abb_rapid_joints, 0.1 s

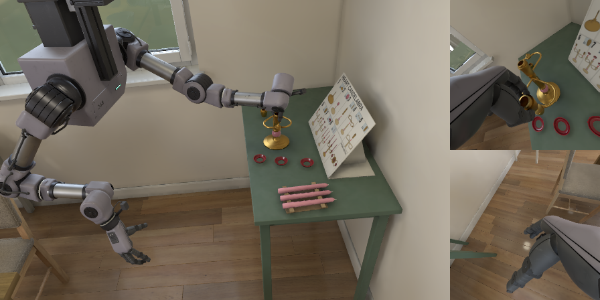R joints -46 12 132 0 -60 100, 242 -297 70, 36 55 -75, 26 -84 -48, 96, tips 15 -12 123, 26 105 124, 5 106 125, -16 106 122, -40 102 103. L joints 59 -9 33 -37 -111 116, 628 282 235, 0 0 -100, 43 -90 0, 29, tips 15 -23 124, 22 -68 125, 5 -67 125, -12 -42 57, -28 -40 51. Torso joints 520. Base. Camera 784 -922 1033, -25 74 -62, 97 24 -10
T_ROB_R: MoveAbsJ [-45.9,11.8,132.0,0.0,-60.1,100.0], vmax, fine, tool0;
T_ROB_R: g_MoveTo 96.0;
T_ROB_R: Set_thumb [15.0,-12.1,123.1];
T_ROB_R: Set_index [25.9,105.5,124.4];
T_ROB_R: Set_middle [5.0,106.4,125.3];
T_ROB_R: Set_ring [-16.1,106.2,121.7];
T_ROB_R: Set_little [-39.7,102.0,103.2];
T_ROB_L: MoveAbsJ [59.0,-8.8,33.0,-37.4,-111.1,115.6], vmax, fine, tool0;
T_ROB_L: g_MoveTo 29.3;
T_ROB_L: Set_thumb [15.4,-23.3,124.0];
T_ROB_L: Set_index [22.4,-68.1,124.9];
T_ROB_L: Set_middle [5.0,-67.1,124.9];
T_ROB_L: Set_ring [-11.7,-42.2,56.5];
T_ROB_L: Set_little [-27.7,-40.0,51.1];
Set_torso [520.2];
Set_base [0.0,0.0,0.0];

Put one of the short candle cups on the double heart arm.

T_ROB_R: Set_thumb [15.0,-12.0,123.1];
T_ROB_R: Set_index [25.9,105.4,124.4];
T_ROB_R: Set_ring [-16.1,106.2,121.8];
T_ROB_L: MoveAbsJ [58.9,-8.8,32.5,-37.3,-110.6,115.9], vmax, fine, tool0;
T_ROB_L: g_MoveTo 14.8;
T_ROB_L: Set_thumb [16.2,-35.1,121.3];
T_ROB_L: Set_index [21.4,-61.2,123.3];
T_ROB_L: Set_middle [5.0,-61.2,123.0];
T_ROB_L: Set_ring [-11.6,-42.3,56.4];
T_ROB_L: Set_little [-27.5,-40.1,51.0];
Set_base [0.1,0.1,0.0];
